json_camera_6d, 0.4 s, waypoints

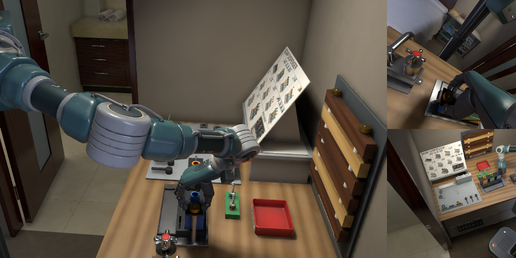R 4 201 919, -2 88 48, -98 -12 18, 34, tips 15 23 124, 24 71 125, 7 71 125, -10 40 66, -21 38 59. Base. Camera 750, 2 -88 -47
{"arm": {"position": [0.004, 0.201, 0.919], "rotation": [-0.214, 0.466, -0.858, -0.977, -0.117, 0.180], "gripper": 0.034, "thumb": [0.015, 0.023, 0.124], "index": [0.024, 0.071, 0.125], "middle": [0.007, 0.071, 0.125], "ring": [-0.010, 0.040, 0.066], "little": [-0.021, 0.038, 0.059]}, "base": [0.000, 0.000, 0.000]}

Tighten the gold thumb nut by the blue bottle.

{"arm": {"position": [0.003, 0.200, 0.919], "rotation": [0.383, 0.446, -0.809, -0.923, 0.159, -0.349], "gripper": 0.020, "thumb": [0.015, 0.030, 0.124], "index": [0.024, 0.063, 0.126], "middle": [0.007, 0.063, 0.125], "ring": [-0.010, 0.040, 0.066], "little": [-0.021, 0.038, 0.059]}, "base": [0.000, 0.000, -0.001]}
